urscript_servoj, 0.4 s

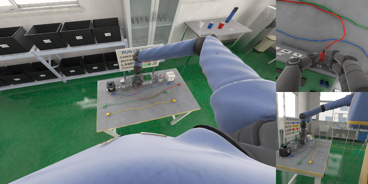R joints 80 24 -109 93 -68 -10 46, 722 -63 60, -1 0 -100, -39 92 0, 11, tips 0 -17 176, 15 18 178, -15 16 178. Torso joints 883. Camera 126 -11 884, 53 -4 -85, -9 -100 0
servoj([1.3977, 0.4163, -1.8998, 1.6295, -1.1877, -0.1740, 0.8042])
rq_move(236)
set_thumb([0.000, -0.017, 0.176])
set_index([0.015, 0.018, 0.178])
set_middle([-0.015, 0.016, 0.178])
set_torso([0.883])

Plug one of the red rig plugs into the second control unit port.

servoj([1.4016, 0.4127, -1.9051, 1.6182, -1.1831, -0.1631, 0.7984])
rq_move(255)
set_thumb([0.000, -0.006, 0.172])
set_index([0.015, 0.009, 0.175])
set_middle([-0.015, 0.005, 0.174])
set_torso([0.882])
